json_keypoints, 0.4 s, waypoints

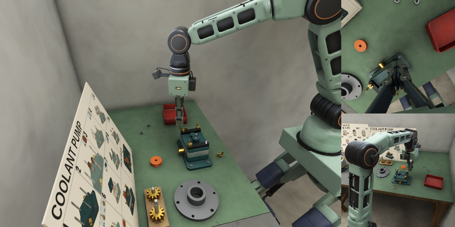R 524 -148 107, 0 0 -100, -37 -93 0, 0. Base. Camera 687 426 522, -19 -82 -54, -97 23 -2
{"arm": {"points": [524.0, -148.1, 227.2, 527.7, -138.5, 107.3, 520.2, -157.1, 107.2]}, "base": [0.0, 0.0, 0.000]}

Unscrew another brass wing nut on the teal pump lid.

{"arm": {"points": [520.5, -100.8, 226.7, 526.8, -93.1, 106.7, 514.1, -108.5, 106.8]}, "base": [-0.1, 0.0, 0.000]}
